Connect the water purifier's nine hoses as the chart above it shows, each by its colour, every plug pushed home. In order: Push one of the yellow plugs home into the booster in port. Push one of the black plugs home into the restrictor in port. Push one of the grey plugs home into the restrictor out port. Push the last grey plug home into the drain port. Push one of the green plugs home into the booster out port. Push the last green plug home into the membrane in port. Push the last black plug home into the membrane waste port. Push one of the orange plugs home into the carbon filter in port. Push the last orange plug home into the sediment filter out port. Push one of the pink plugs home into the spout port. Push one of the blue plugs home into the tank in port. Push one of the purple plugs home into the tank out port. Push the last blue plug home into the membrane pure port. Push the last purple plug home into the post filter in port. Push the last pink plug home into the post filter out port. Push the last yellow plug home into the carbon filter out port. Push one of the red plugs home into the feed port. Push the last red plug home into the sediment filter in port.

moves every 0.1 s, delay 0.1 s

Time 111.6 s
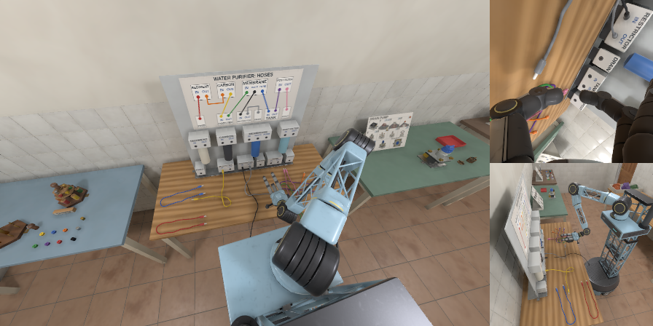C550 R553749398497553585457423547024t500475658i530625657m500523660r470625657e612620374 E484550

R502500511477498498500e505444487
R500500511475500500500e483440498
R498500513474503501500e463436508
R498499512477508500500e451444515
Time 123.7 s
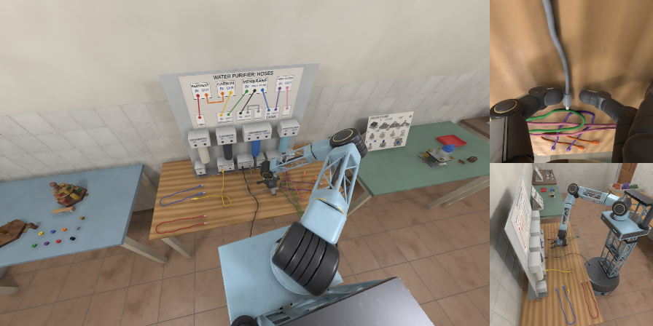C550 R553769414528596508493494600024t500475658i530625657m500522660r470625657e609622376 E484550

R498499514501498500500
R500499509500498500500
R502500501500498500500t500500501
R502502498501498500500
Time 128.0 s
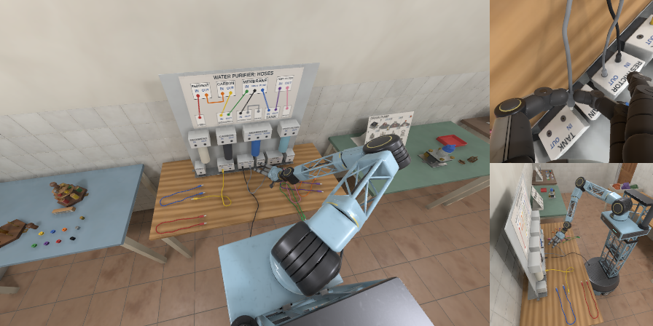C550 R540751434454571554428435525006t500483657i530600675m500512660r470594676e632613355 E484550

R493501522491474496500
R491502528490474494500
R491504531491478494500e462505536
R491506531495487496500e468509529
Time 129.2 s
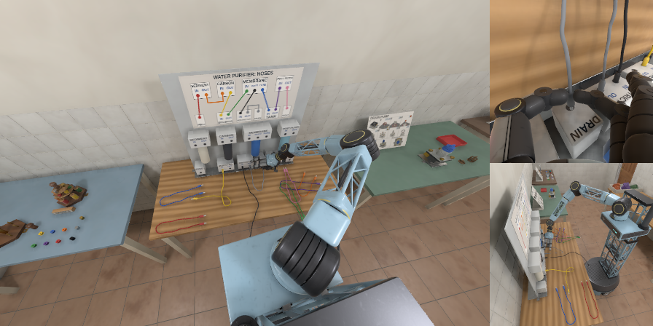C550 R534753452444582513417444494006t500483657i530599675m500512660r470595676e616619370 E484550

R499499502i500516490r500517490
Ri500515489r500516489
Ri500513489r500513490
R500500499499501500500r500513490
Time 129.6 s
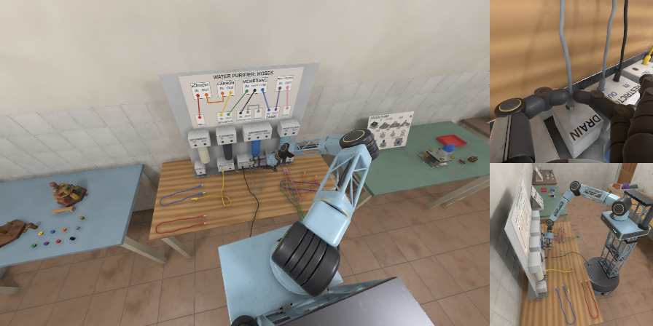C550 R534753452444582513417444495006t500483657i530616664m500512660r470613667e616619370 E484550

Rr500509492
R500500500r500504496
hold
hold
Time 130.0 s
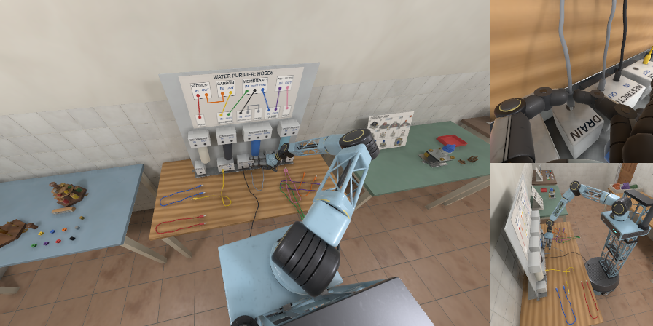C550 R534753452444582513417444496006t500483657i530625656m500512660r470623658e616618371 E484550

R500503496502501500500
R499505493504501500500
R500504495503501500500
hold
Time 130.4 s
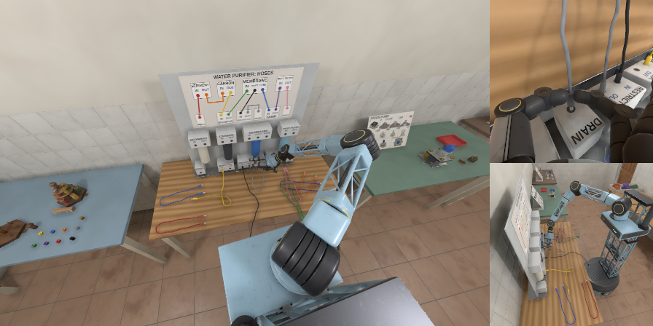C550 R534754451444582516417444495006t500483657i530626655m500512660r470622660e617618370 E484550

hold
hold
R500499501499498500500
R500500503498496500500
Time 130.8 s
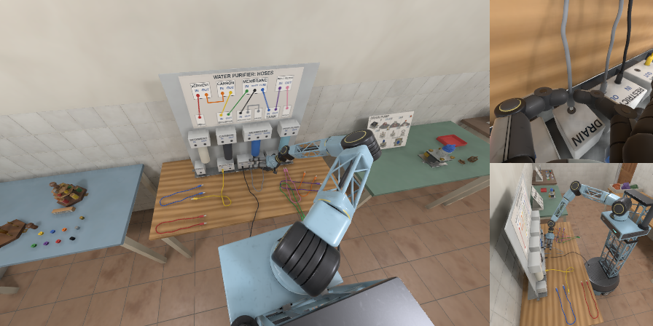C550 R534755451444581517417444495006t500483657i530626655m500512660r470622660e617619369 E484550

R500500504497495500500
R500500504496495499500
R500500503497496499500
R499501503498497500500
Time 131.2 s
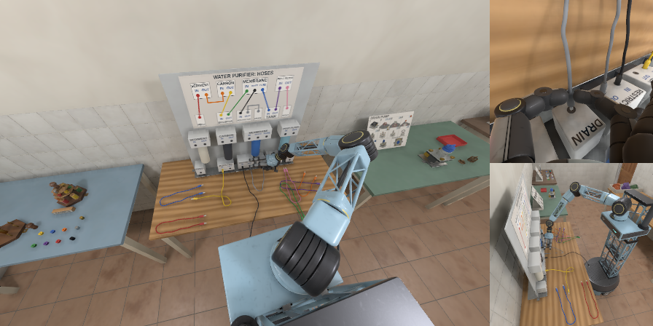C550 R534755452444582511417444492006t500483657i530626655m500512660r470622660e615621371 E484550

R499502504499498500500
R498502505499499500500
R497502505
R497502505
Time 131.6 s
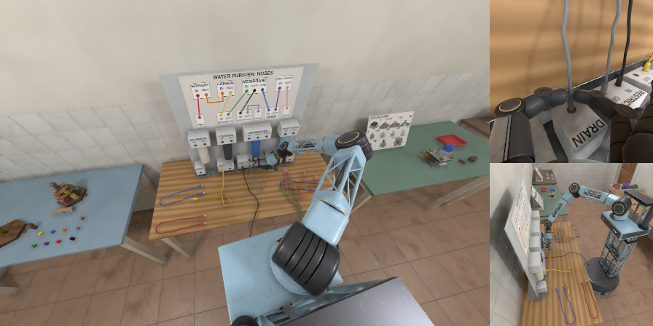C550 R534755454444582506418444490006t500483657i530626655m500512660r470622660e613623373 E484550

R498501505
R499500506
R498500509
R498500511
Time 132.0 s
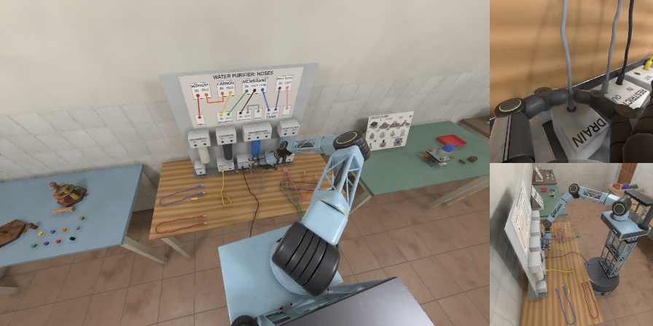C550 R533756455444582506418444490006t500483657i530626655m500512660r470622660e612624374 E484550

R498500509
hold
hold
R499500509
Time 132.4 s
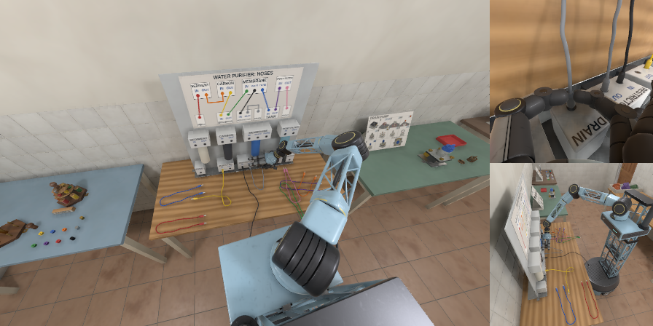C550 R533756457444582506418444490006t500483656i530626655m500512660r470622660e611624375 E484550

R499500511
R498499512
R498499512
R498500512
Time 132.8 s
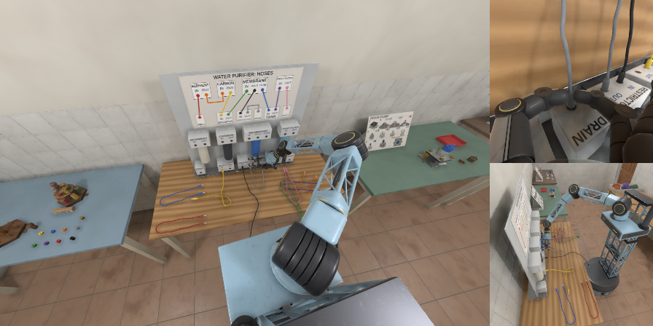C550 R533756457444582506418444490006t500483656i530626655m500512660r470622660e611625375 E484550

Rr500506495
hold
hold
R499499506t500508496m500484491r500501500
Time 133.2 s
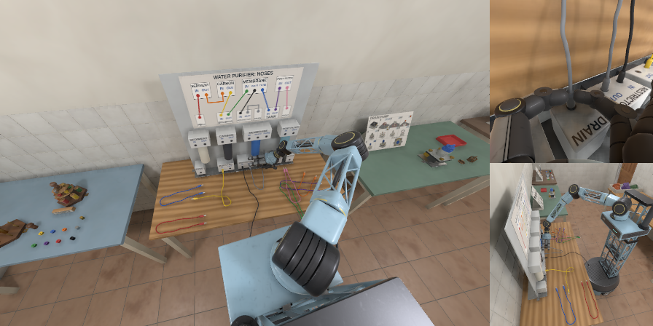C550 R533756457443582506418444490006t500483656i530626655m500512660r470624658e611625375 E484550

R500499500t500500501m500499500r500501499
R500500496500498500500t500499500m500500501r500498502
R499502492500496500500m500501500r500497503
R499503489500495500500t500499499
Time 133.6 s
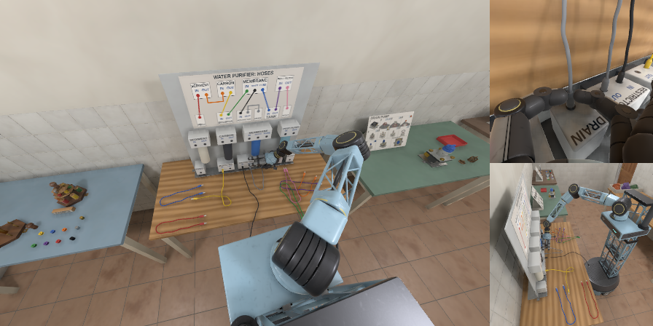C550 R533756456444582506418444489008t500482657i530626655m500514661r470624657e612624374 E484550

R500502489501495500500m500501499
R500501494t500495500m500506500
Rt500495501i500499501m500507500r500501499
Rt500497501
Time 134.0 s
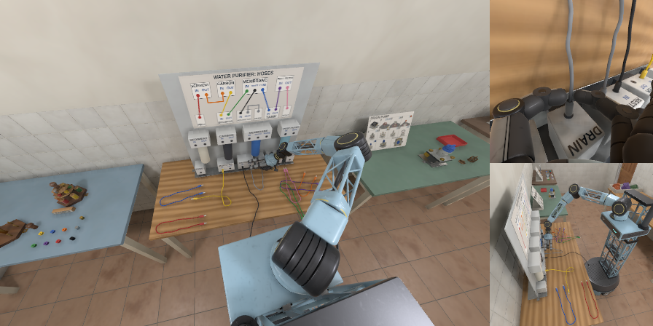C550 R533757452443582504418445484011t500481656i530626655m500515660r470623659e613624373 E484550

Rr500502498
Rt500503501m500497500
Rt500506501i500500501m500495500
Rm500495500
